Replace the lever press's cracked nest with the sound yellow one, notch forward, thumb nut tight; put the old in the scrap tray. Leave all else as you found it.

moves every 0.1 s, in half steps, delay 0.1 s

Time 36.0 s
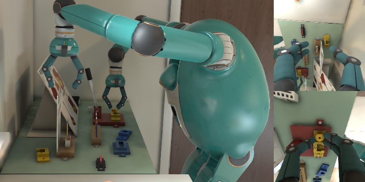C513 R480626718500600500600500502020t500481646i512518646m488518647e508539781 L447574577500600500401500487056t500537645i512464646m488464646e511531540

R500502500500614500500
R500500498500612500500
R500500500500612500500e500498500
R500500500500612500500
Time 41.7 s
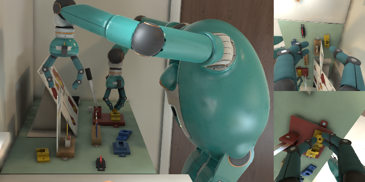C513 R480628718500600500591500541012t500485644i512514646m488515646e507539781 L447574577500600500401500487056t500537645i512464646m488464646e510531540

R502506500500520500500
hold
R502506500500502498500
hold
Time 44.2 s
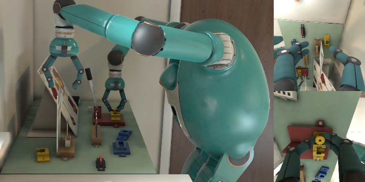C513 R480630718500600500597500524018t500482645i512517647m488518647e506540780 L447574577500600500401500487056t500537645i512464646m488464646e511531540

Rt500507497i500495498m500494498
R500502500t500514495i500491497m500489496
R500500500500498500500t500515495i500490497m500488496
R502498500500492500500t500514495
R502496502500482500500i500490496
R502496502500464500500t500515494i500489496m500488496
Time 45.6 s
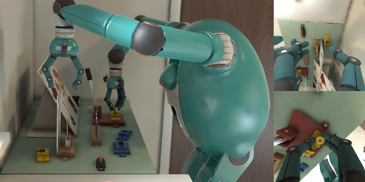C513 R480628718500600500571500571016t500483645i512515646m488517647e507538781 L447574577500600500401500487056t500537645i512464646m488464646e511531540

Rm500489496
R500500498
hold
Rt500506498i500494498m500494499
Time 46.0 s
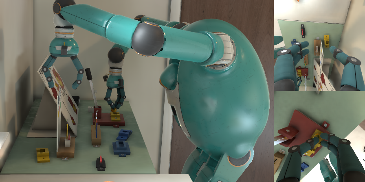C513 R480627718500600500571500571000t500493642i512509644m488508644e507538781 L447574577500600500401500487056t500537645i512464646m488464646e511531540

Rt500505498i500495498m500496499
Rt500502500i500497499m500498500
Rt500497502i500502501m500501501
hold
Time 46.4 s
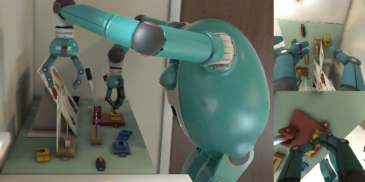C513 R480627718500600500571500571000t500495641i512507644m488507644e507538781 L447574577500600500401500487056t500537645i512464646m488464646e511531540

Rt500500501i500499501m500498500
Rt500503500i500497500m500496499
Rt500503499i500496499
hold
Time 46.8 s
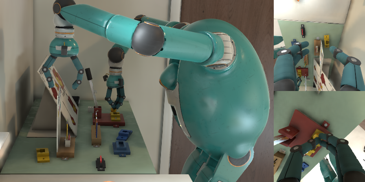C513 R480627718500600500571500571000t500495642i512506645m488507645e507538781 L447574577500600500401500487056t500537645i512464646m488464646e511531540

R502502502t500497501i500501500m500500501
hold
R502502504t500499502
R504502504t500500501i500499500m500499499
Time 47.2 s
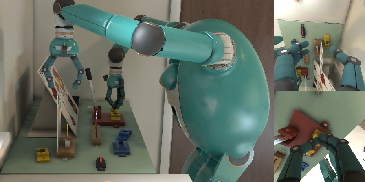C513 R480627718500600500571500571000t500494642i512507645m488507646e507538781 L447574577500600500401500487056t500537645i512464646m488464646e511531540

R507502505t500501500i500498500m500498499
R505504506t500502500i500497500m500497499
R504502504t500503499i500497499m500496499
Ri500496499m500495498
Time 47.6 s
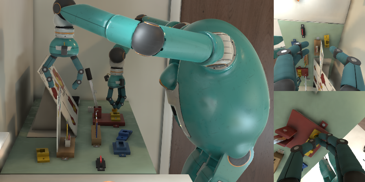C513 R481627719500600500571500571000t500496643i512506645m488506645e508537782 L447574577500600500401500487056t500537645i512464646m488464646e511531540

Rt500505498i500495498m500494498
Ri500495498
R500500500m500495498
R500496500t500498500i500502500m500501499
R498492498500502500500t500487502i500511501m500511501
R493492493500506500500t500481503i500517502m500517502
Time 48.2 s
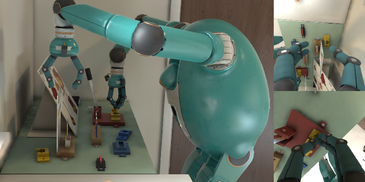C513 R481627719500600500571500571000t500495643i512506645m488506645e509537782 L447574577500600500401500487056t500537645i512464646m488464646e511531540

R491496489500512500500i500515502m500515502
R493498493500522500500t500491501
R496500498500532500500
R500502500500540500500
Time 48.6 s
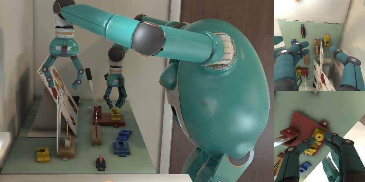C513 R480626718500600500579500561027t500477646i512521647m488522647e507538781 L447574577500600500401500487056t500537645i512464646m488464646e511531540

R502502500500544500500
R500502500500546500500
R498502500500542500500
R498506500502524500500
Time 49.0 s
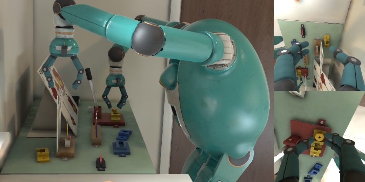C513 R480626718500600500595500532028t500477645i512522647m488522647e508538781 L447574577500600500401500487056t500537645i512464646m488464646e511531540

R500512502502508500500
R500514502
R500512500
R500510500
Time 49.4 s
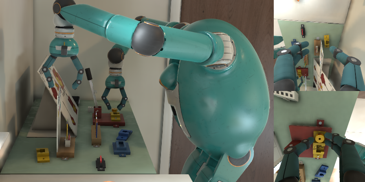C513 R480628718500600501597500525028t500477645i512522647m488522647e507540781 L447574577500600500401500487056t500537645i512464646m488464646e511531540

R500510500
R500508500
hold
hold
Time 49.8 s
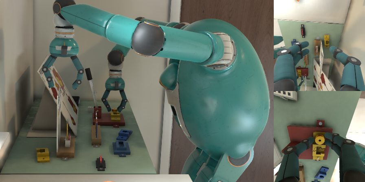C513 R480630718500600501597500525028t500477645i512522647m488522647e506541781 L447574577500600500401500487056t500537645i512464646m488464646e511531540

Rt500501500i500499500m500498500
Rt500505500i500495500m500494500
hold
Rt500505500i500495500m500494500
Ri500494500m500494500
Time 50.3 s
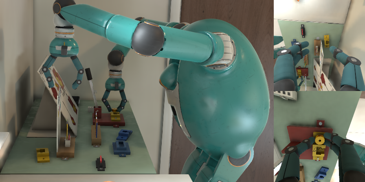C513 R480630718500600501597500525020t500481646i512518647m488518647e506541781 L447574577500600500401500487056t500537645i512464646m488464646e511531540

Rt500500499i500494500m500499499
Rt500502499i500499499m500497498
Rt500509497i500495498m500492497
Rt500515495i500491496m500488496
R500498500500496500500t500513496i500492497m500490497
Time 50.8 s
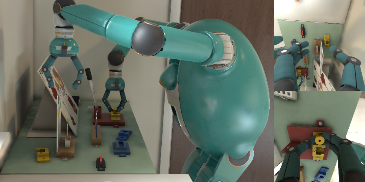C513 R480630718500600501597500525017t500482645i512516647m488516647e506541781 L447574577500600500401500487056t500537645i512464646m488464646e511531540

R500496500500488500500i500492497m500490497
R502496500498472500500
R502496500498454500500t500513495i500491497m500489496
R502496500500444500500t500514494i500490496m500488496
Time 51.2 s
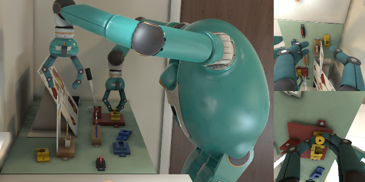C513 R480630718500600500590500544016t500482646i512515646m488516647e507540781 L447574577500600500401500487056t500537645i512464646m488464646e511531540

R500496500500444500500t500516493i500489496m500487495
R500498500500456500500t500512495i500493497m500490496
R500496502500476500500
R500492500500490500500
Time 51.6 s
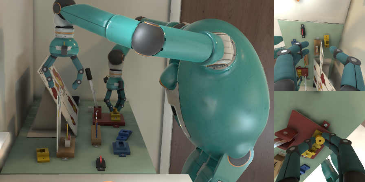C513 R480629718500600500571500570016t500483645i512515646m488516647e507540781 L447574577500600500401500487056t500537645i512464646m488464646e511531540

R500488500
R500490500
R500494500
hold
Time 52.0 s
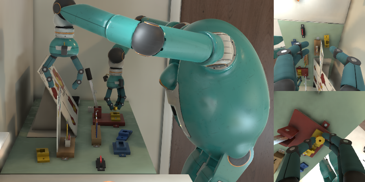C513 R480627718500600500570500571016t500483645i512515646m488516647e507539781 L447574577500600500401500487056t500537645i512464646m488464646e511531540

hold
R498500504500502500500
R494500523500510500500
R490500543500520500500
R485498564500530500500
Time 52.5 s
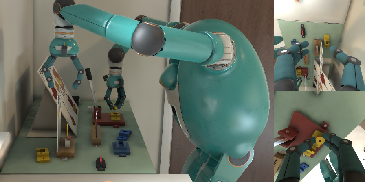C513 R479627721500600500574500567016t500483645i512515646m488516647e511537783 L447574577500600500401500487056t500537645i512464646m488464646e511531540

R482500574500534500500
R483512570500532500500
R486526558500526500500
R491536533500514500500e500504500
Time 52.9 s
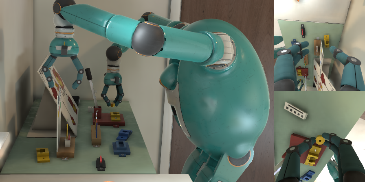C513 R475629736500600500588500548016t500483645i512515646m488516647e518534786 L447574577500600500401500487056t500537645i512464646m488464646e511531540

R497540512e487508495
R500534502m500488496e487514495
R502526500t500511496m500489496
R498510500500502502500
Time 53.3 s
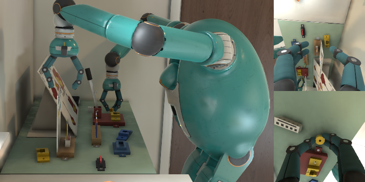C513 R475637739501600500589500545016t500483645i512515646m488516647e516536786 L447575577500600500401500487056t500537645i512464646m488464646e511531540

hold
hold
Rt500508497i500495498m500492497
Rt500503499i500498499m500497499
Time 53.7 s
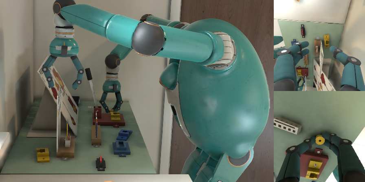C513 R475638739500600500590500544016t500483645i512515646m488516647e516537786 L447574577500600500401500487056t500537645i512464646m488464646e511531540

Rt500499500i500501500m500501500
Rt500498500i500502500m500502500
Rt500497500i500503500m500503500
Rt500496500i500504500m500504500
Rt500489500i500513500m500512499
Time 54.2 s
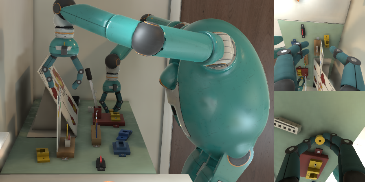C513 R475638739500600500590500544022t500479646i512518646m488519647e516537786 L447574577500600500401500487056t500537645i512464646m488464646e511531540

Rt500485500i500516500m500516499
Rm500512500
Ri500507500
hold
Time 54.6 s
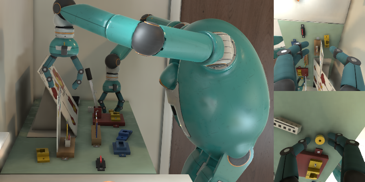C513 R475638739500600500590500544051t500465646i512533646m488534647e516537786 L447574577500600500401500487056t500537645i512464646m488464646e511531540

Rm500501500
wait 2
R500496500
R500476500
R502456498
